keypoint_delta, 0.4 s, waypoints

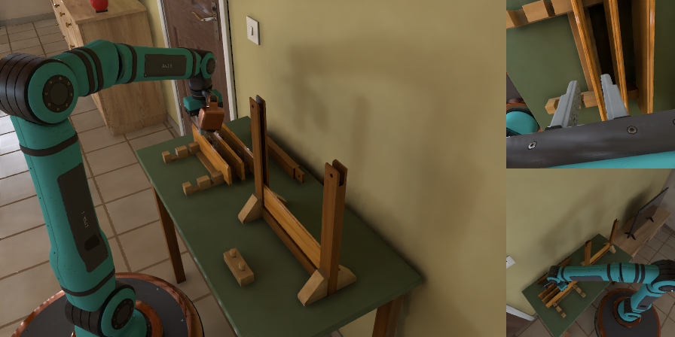R -189 744 1216, 0 100 0, 89 0 47, 28. Base. Camera 1585, -3 60 80, 100 5 0

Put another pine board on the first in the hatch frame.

R501573500501501501501500501 B500500500
